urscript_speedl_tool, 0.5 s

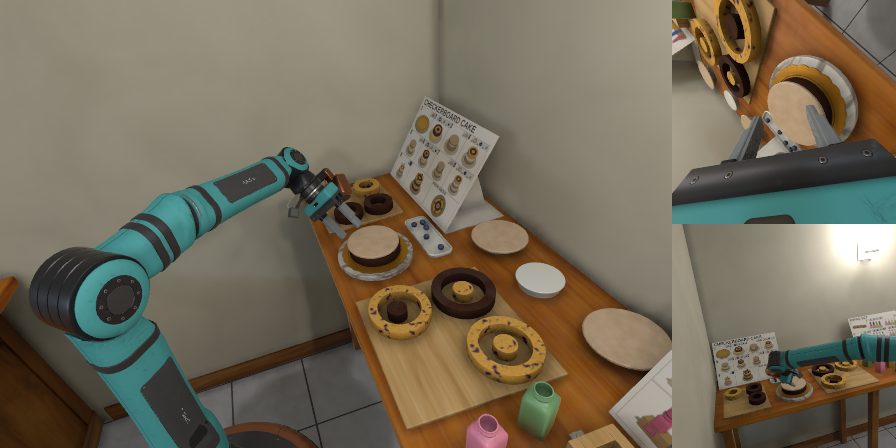R -58 586 827, 60 74 -31, -65 68 34, 60. Base. Camera 702, -9 56 82, 99 16 0

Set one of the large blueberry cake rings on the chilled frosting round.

speedl(in_tool([0.131, -0.113, 0.124, -0.68, 0.00, 0.00]), a=5)
rq_move(100)
set_base([0.000, 0.000, 0.000])
